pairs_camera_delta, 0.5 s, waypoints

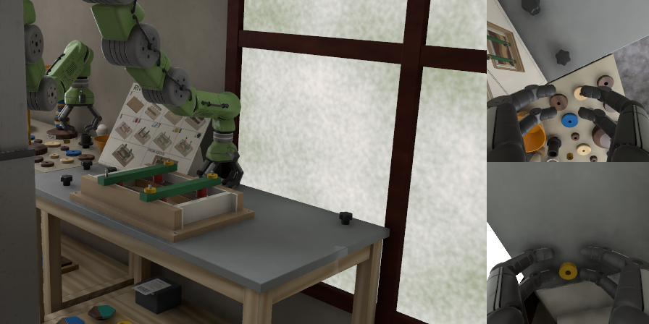R -71 80 1952, -7 96 29, -85 10 -52, 35, tips 18 -25 130, 18 26 131, -18 25 130, -18 -25 131. L -537 -98 2113, -4 97 24, -94 4 -33, 33, tips 18 25 130, 18 -24 131, -18 -23 130, -18 24 131. Base. Camera 1333, 4 -97 -24

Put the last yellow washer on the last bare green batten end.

R: position x=+0 y=+3 z=+1 rotation rx=-0.1 ry=+0.0 rz=+0.0 grip=-19 thumb thumb_x=+0 thumb_y=+8 thumb_z=-2 index index_x=+0 index_y=-11 index_z=-4 middle middle_x=+0 middle_y=-12 middle_z=-4 ring ring_x=+0 ring_y=+12 ring_z=-4 | L: position x=+0 y=+0 z=+0 grip=+1 thumb thumb_x=+0 thumb_y=+0 thumb_z=+0 index index_x=+0 index_y=+0 index_z=+0 middle middle_x=+0 middle_y=+0 middle_z=+0 ring ring_x=+0 ring_y=+0 ring_z=-1 | base forward=+0 left=+0 turn_left=+0.0
